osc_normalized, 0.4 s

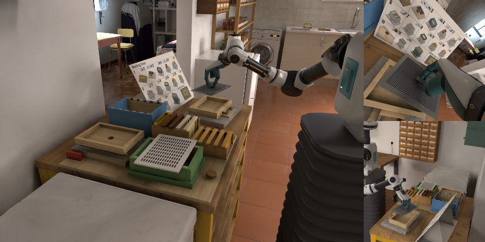R 498 -508 151, 0 -2 -100, 90 -44 1, 6, tips 16 35 124, 23 57 126, 6 56 125, -10 43 56, -22 41 51. Base. Camera 441 858 572, 14 -90 -42, -99 -16 1

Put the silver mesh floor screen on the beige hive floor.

[-0.013, 0.085, -0.309, -0.006, -0.007, 0.145, 1.00, -0.007, -0.003, 0.004, 0.000, 0.000, 0.000, 0.000, 0.000, 0.000, 0.000, 0.000, 0.000, 0.000, 0.000, 0.000, 0.000, 0.000, 0.000]
